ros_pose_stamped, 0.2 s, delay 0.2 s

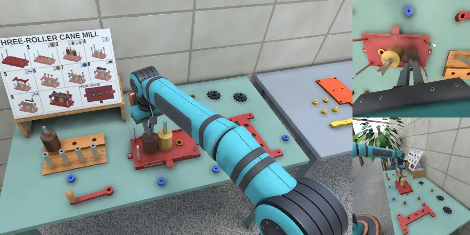R 661 -61 148, 0 0 -100, 17 99 0, 11. Camera 127 289 869, 51 -47 -72, -65 -76 4
pose: {position: {x: 0.6613, y: -0.0605, z: 0.1485}, orientation: {x: 0.086, y: 0.996, z: 0.001, w: 0.001}}
gripper: {position: 0.0106}

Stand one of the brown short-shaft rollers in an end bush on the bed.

pose: {position: {x: 0.6611, y: -0.0606, z: 0.1483}, orientation: {x: 0.086, y: 0.996, z: 0.001, w: 0.002}}
gripper: {position: 0.0216}
